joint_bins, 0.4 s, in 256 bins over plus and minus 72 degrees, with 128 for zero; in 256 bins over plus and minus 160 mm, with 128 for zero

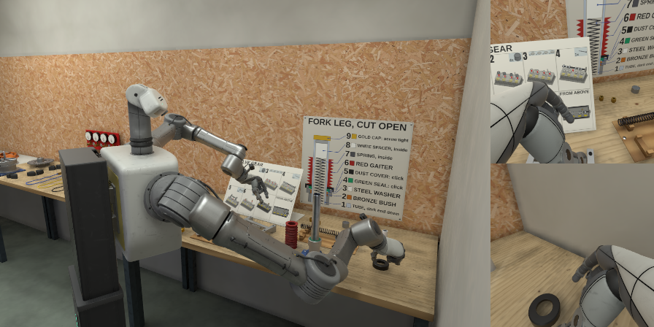R joints 44 39 -44 73 23 -50 96, 847 -297 69, 36 43 -83, 77 -64 0, 48, tips 11 7 134, 16 95 135, 7 47 80, -11 44 71. L joints 84 71 -92 110 -135 53 -55, 663 239 173, 29 -41 -87, -82 -58 0, 31, tips 13 -18 134, 17 -83 135, 6 -47 80, -11 -44 71. Torso joints 693. Base. Camera -209 -1008 741, 51 82 -26, 85 -53 0

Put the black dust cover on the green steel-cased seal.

129 125 127 123 127 130 128 118 128 128 128 128 128 128 128 128 128 128 128 128 128 128 128 128 128 128 128 76 128 128 128 128 128 128 128 128 128 128 128 128 128 128 128 128
